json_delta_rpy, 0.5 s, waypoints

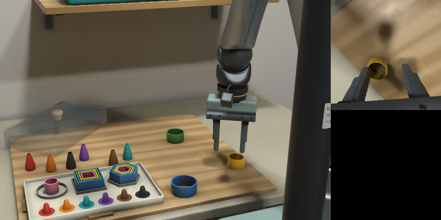R 392 17 68, 0 1 -100, 50 86 1, 50. Base. Camera -519 507 537, 88 -32 -35, -34 -94 0

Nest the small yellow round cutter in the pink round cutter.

{"arm": {"position": {"x": -0.2, "y": -19.5, "z": -6.7}, "rotation": {"roll": -0.2, "pitch": 0.0, "yaw": -0.1}}}
